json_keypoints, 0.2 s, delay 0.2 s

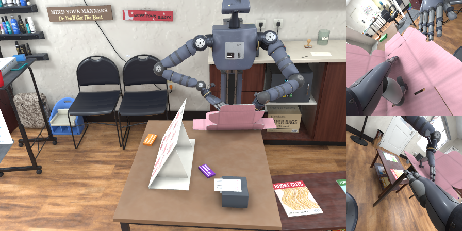R 279 -102 763, 16 18 -97, 62 75 24, 30, tips 56 104 75, 26 143 97, 4 154 102, -16 143 100, -39 120 89. L 488 41 787, 2 0 -100, -8 100 -1, 89, tips 23 -45 80, 27 -143 98, 4 -156 99, -18 -144 99, -39 -123 85. Base. Camera 2164 -157 1828, -86 -12 -49, -10 99 -6
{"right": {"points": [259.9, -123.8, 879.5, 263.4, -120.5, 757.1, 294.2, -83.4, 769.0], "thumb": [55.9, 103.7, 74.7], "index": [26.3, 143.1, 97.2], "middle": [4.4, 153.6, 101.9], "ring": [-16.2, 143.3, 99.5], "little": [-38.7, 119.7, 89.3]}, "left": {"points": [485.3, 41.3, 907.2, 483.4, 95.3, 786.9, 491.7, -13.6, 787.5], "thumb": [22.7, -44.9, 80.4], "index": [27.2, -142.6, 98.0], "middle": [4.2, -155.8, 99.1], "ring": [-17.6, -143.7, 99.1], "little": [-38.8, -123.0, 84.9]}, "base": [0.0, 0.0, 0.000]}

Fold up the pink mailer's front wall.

{"right": {"points": [298.0, -117.0, 934.3, 293.4, -124.0, 812.1, 325.0, -86.3, 818.8], "thumb": [56.6, 103.2, 74.8], "index": [26.5, 142.3, 97.7], "middle": [4.2, 153.3, 102.1], "ring": [-19.4, 145.5, 97.3], "little": [-40.5, 123.7, 83.4]}, "left": {"points": [485.3, 40.3, 896.8, 481.8, 98.0, 779.0, 489.4, -7.8, 774.8], "thumb": [22.8, -45.3, 80.4], "index": [26.9, -146.4, 92.7], "middle": [4.9, -149.6, 105.7], "ring": [-17.4, -146.1, 95.0], "little": [-39.8, -123.0, 84.9]}, "base": [-0.1, 0.0, 0.000]}
